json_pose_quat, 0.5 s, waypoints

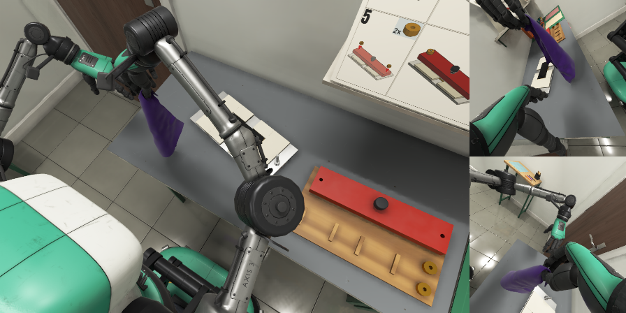R 465 182 310, 0 0 -100, 5 100 0, 0, tips 16 43 123, 21 55 125, 4 52 125, -12 48 122, -28 51 109. L 481 393 173, 1 1 -100, -35 94 0, 96, tips 15 12 123, 21 -104 125, 4 -106 126, -13 -107 121, -28 -104 102. Base. Camera 250 -245 783, 33 31 -89, 52 -85 -10
{"right": {"position": [0.465, 0.182, 0.310], "rotation": [0.000, 0.024, 1.000, 0.002], "gripper": 0.000, "thumb": [0.016, 0.043, 0.123], "index": [0.021, 0.055, 0.125], "middle": [0.004, 0.052, 0.125], "ring": [-0.012, 0.048, 0.122], "little": [-0.028, 0.051, 0.109]}, "left": {"position": [0.481, 0.393, 0.173], "rotation": [0.003, -0.178, 0.984, 0.002], "gripper": 0.096, "thumb": [0.015, 0.012, 0.123], "index": [0.021, -0.104, 0.125], "middle": [0.004, -0.106, 0.126], "ring": [-0.013, -0.107, 0.121], "little": [-0.028, -0.104, 0.102]}, "base": [0.000, 0.000, 0.000]}

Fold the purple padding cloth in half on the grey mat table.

{"right": {"position": [0.461, 0.193, 0.309], "rotation": [0.003, -0.072, 0.997, 0.000], "thumb": [0.017, 0.056, 0.118], "index": [0.020, 0.045, 0.121], "middle": [0.004, 0.048, 0.123], "ring": [-0.012, 0.049, 0.122], "little": [-0.027, 0.051, 0.109]}, "left": {"position": [0.480, 0.393, 0.172], "index": [0.021, -0.106, 0.125], "middle": [0.004, -0.107, 0.126]}}
